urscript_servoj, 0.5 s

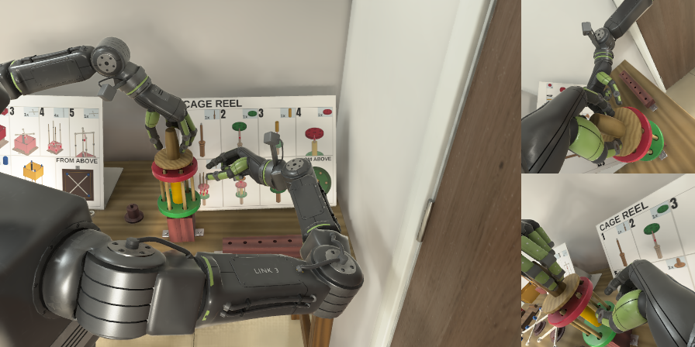R joints 58 44 -64 79 137 -48 0, 525 -80 198, -41 85 -34, 90 43 -1, 13, tips 15 28 124, 15 68 126, 6 44 74, -10 40 66, -22 39 60. L joints 92 28 -78 93 95 -66 -5, 488 -3 272, 0 1 -100, -33 94 1, 37, tips 15 -21 124, 24 -73 126, 6 -72 125, -10 -41 60, -22 -40 54. Torso joints 373. Base. Camera -232 -503 836, 74 29 -60, 38 -93 1
servoj([1.0062, 0.7656, -1.1110, 1.3780, 2.3983, -0.8444, -0.0001]) # right
rq_move(221) # right
set_thumb([0.015, 0.028, 0.124]) # right
set_index([0.015, 0.068, 0.126]) # right
set_middle([0.006, 0.044, 0.074]) # right
set_ring([-0.010, 0.040, 0.066]) # right
set_little([-0.022, 0.039, 0.060]) # right
servoj([1.6017, 0.4852, -1.3613, 1.6259, 1.6605, -1.1598, -0.0948]) # left
rq_move(157) # left
set_thumb([0.015, -0.021, 0.124]) # left
set_index([0.024, -0.073, 0.126]) # left
set_middle([0.006, -0.072, 0.125]) # left
set_ring([-0.010, -0.041, 0.060]) # left
set_little([-0.022, -0.040, 0.054]) # left
set_torso([0.373])
set_base([0.000, 0.000, 0.0000])

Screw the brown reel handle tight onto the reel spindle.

servoj([1.0062, 0.7641, -1.1104, 1.3747, 2.3989, -0.8458, -0.0017]) # right
set_index([0.016, 0.068, 0.126]) # right
set_middle([0.006, 0.044, 0.075]) # right
set_little([-0.021, 0.039, 0.060]) # right
servoj([1.7314, 0.4059, -1.5063, 1.8452, 1.1474, -1.4013, 1.1947]) # left
rq_move(160) # left
set_thumb([0.015, -0.022, 0.124]) # left
set_middle([0.007, -0.072, 0.125]) # left
set_ring([-0.010, -0.041, 0.065]) # left
set_little([-0.021, -0.038, 0.059]) # left
